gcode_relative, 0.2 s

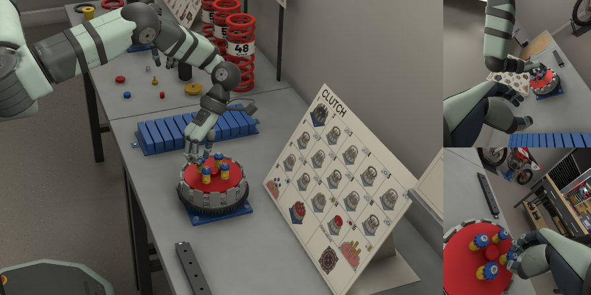R 474 -217 119, 0 -1 -100, -90 -43 1, 15, tips 12 27 104, 20 53 105, 5 55 105, -9 37 46. L 458 31 253, -5 -26 -97, -51 84 -20, 29, tips 13 -18 105, 20 -60 105, 5 -60 106, -8 -34 55. Base. Camera 95 -1469 1054, 27 78 -57, 94 -33 -1

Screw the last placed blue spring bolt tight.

T1 G91 G1 X-0.4 Y-0.3 Z-0.9 A0.2 B-0.3 C-25.0 S0.4
T2 G91 G1 X0.0 Y0.0 Z0.0 A0.0 B0.0 C0.0 S29.0
M100 (base) 0.0 -0.1 0.0
